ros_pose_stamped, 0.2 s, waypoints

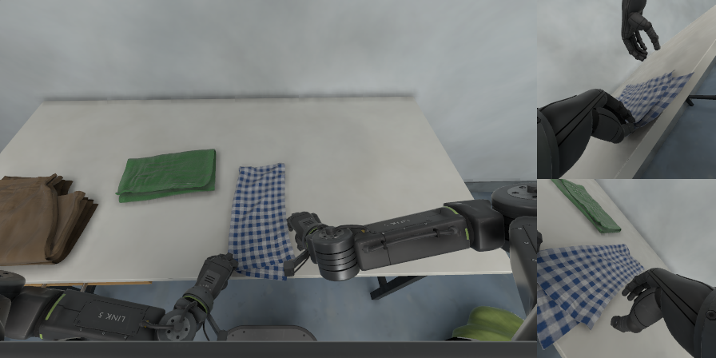R 360 -69 881, 5 1 -100, 95 29 5, 37, tips 13 15 105, 18 64 105, 3 64 106, -10 65 102, -24 66 92. L 299 93 822, 42 -18 -89, -82 34 -45, 0, tips 13 -38 102, 19 -47 105, 3 -47 105, -11 -42 102, -24 -44 92. Base. Head 0 54. Camera 126 0 1454, 58 0 -81, 0 -100 0
right_pose: {position: {x: 0.3595, y: -0.0691, z: 0.8810}, orientation: {x: 0.594, y: 0.804, z: 0.021, w: 0.016}}
right_gripper: {position: 0.0366}
right_thumb: {thumb_x: 0.0130, thumb_y: 0.0147, thumb_z: 0.1048}
right_index: {index_x: 0.0176, index_y: 0.0637, index_z: 0.1052}
right_middle: {middle_x: 0.0033, middle_y: 0.0640, middle_z: 0.1055}
right_ring: {ring_x: -0.0104, ring_y: 0.0645, ring_z: 0.1023}
right_little: {little_x: -0.0236, little_y: 0.0662, little_z: 0.0922}
left_pose: {position: {x: 0.2990, y: 0.0933, z: 0.8224}, orientation: {x: -0.540, y: 0.809, z: -0.196, w: 0.128}}
left_gripper: {position: 0.0000}
left_thumb: {thumb_x: 0.0128, thumb_y: -0.0385, thumb_z: 0.1020}
left_index: {index_x: 0.0190, index_y: -0.0470, index_z: 0.1051}
left_middle: {middle_x: 0.0033, middle_y: -0.0466, middle_z: 0.1045}
left_ring: {ring_x: -0.0107, ring_y: -0.0420, ring_z: 0.1022}
left_little: {little_x: -0.0236, little_y: -0.0443, little_z: 0.0920}
base: {forward: 0.0000, left: 0.0000, turn_left: 0.000}
head: {pan: 0.000, tilt: 0.948}

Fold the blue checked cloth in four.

right_pose: {position: {x: 0.3474, y: -0.0661, z: 0.8709}, orientation: {x: 0.597, y: 0.802, z: -0.005, w: -0.003}}
right_gripper: {position: 0.0372}
right_thumb: {thumb_x: 0.0129, thumb_y: 0.0150, thumb_z: 0.1048}
right_index: {index_x: 0.0176, index_y: 0.0647, index_z: 0.1052}
right_middle: {middle_x: 0.0033, middle_y: 0.0640, middle_z: 0.1056}
right_ring: {ring_x: -0.0105, ring_y: 0.0644, ring_z: 0.1022}
right_little: {little_x: -0.0235, little_y: 0.0666, little_z: 0.0921}
left_pose: {position: {x: 0.2922, y: 0.0939, z: 0.8213}, orientation: {x: -0.538, y: 0.806, z: -0.206, w: 0.137}}
left_thumb: {thumb_x: 0.0145, thumb_y: -0.0514, thumb_z: 0.0959}
left_index: {index_x: 0.0166, index_y: -0.0368, index_z: 0.1013}
left_middle: {middle_x: 0.0037, middle_y: -0.0423, middle_z: 0.1026}
left_ring: {ring_x: -0.0107, ring_y: -0.0427, ring_z: 0.1022}
left_little: {little_x: -0.0236, little_y: -0.0442, little_z: 0.0920}
base: {forward: 0.0000, left: -0.0001, turn_left: 0.000}
